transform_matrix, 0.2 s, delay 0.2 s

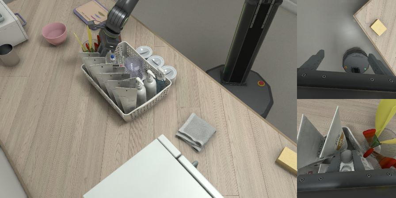R 318 -759 125, 19 -46 -87, -93 -37 0, 27. L 641 233 352, 0 0 -100, 0 -100 0, 110. Camera 1094 -447 953, -56 -8 -82, -9 100 -3
right matrix: 0.325 -0.927 0.186 0.318 -0.805 -0.374 -0.461 -0.759 0.497 0.000 -0.868 0.125; gripper: 0.027
left matrix: 1.000 0.000 -0.003 0.641 0.000 -1.000 0.003 0.233 -0.003 -0.003 -1.000 0.352; gripper: 0.110

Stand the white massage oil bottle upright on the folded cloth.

right matrix: 0.325 -0.927 0.188 0.314 -0.804 -0.376 -0.461 -0.753 0.498 -0.001 -0.867 0.192; gripper: 0.022
left matrix: 1.000 0.000 -0.001 0.641 0.000 -1.000 0.001 0.234 -0.001 -0.001 -1.000 0.352
